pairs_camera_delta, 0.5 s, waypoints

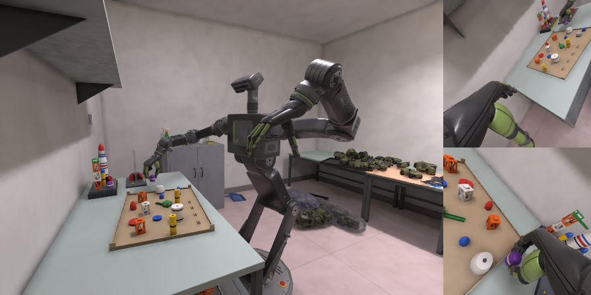R -421 179 1219, 1 99 15, -75 10 -65, 22, tips 14 27 124, 23 64 126, 6 62 125, -10 43 56, -22 42 51. L 139 14 536, -1 99 15, 100 2 -6, 96, tips 15 12 123, 21 -106 124, 4 -106 125, -13 -107 122, -28 -104 102. Base. Camera 459, 0 -99 -15

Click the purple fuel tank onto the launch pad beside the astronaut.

R: position x=-91 y=+17 z=+109 rotation rx=-0.2 ry=-5.9 rz=-0.9 grip=-15 thumb thumb_x=+3 thumb_y=+27 thumb_z=-9 index index_x=-2 index_y=-15 index_z=-5 middle middle_x=+0 middle_y=-11 middle_z=-5 ring ring_x=+0 ring_y=+0 ring_z=+0 little little_x=+0 little_y=+0 little_z=+0 | L: position x=+0 y=+0 z=+0 | base forward=+0 left=+0 turn_left=+0.0
